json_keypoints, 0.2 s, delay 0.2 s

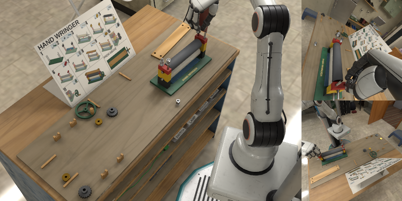R 399 -466 181, 5 4 -100, 79 61 6, 5, tips 21 51 176, 34 77 178, 8 78 178, -15 61 79, -31 60 72. Camera 212 754 1172, 20 -59 -78, -94 -33 1
{"arm": {"points": [393.0, -470.4, 300.5, 389.0, -473.2, 179.9, 408.9, -457.9, 181.5], "thumb": [21.2, 51.4, 176.5], "index": [33.9, 77.4, 178.2], "middle": [8.3, 78.4, 177.8], "ring": [-14.7, 61.0, 79.4], "little": [-31.4, 59.9, 72.2]}}

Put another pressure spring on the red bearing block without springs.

{"arm": {"points": [393.3, -469.3, 282.3, 388.6, -473.0, 161.7, 410.3, -456.3, 163.5], "thumb": [21.2, 50.2, 176.6], "index": [33.9, 78.4, 178.2], "middle": [8.3, 79.4, 177.9], "ring": [-15.1, 61.4, 78.9], "little": [-30.7, 59.8, 72.2]}}
